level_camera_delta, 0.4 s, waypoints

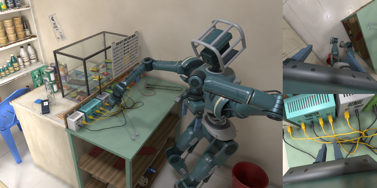R -200 925 1283, -36 91 21, 49 0 87, 23. L 230 625 780, 0 100 0, -27 0 96, 110. Base. Camera 1800, 1 53 85, 100 -2 0

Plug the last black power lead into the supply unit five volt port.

R500500499500500500500 L499500499500500500500 B486485500
